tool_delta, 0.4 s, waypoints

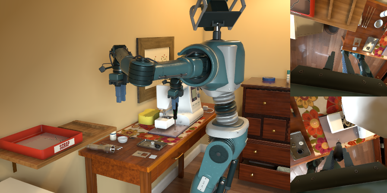R 173 429 1709, 1 96 26, 53 -23 82, 25. L -112 287 1286, 0 100 1, 48 0 88, 24. Base. Camera 1382, 0 21 98, 100 2 0

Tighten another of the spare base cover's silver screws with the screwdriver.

R499499500500500398475 L500500500500500500501 B500500500
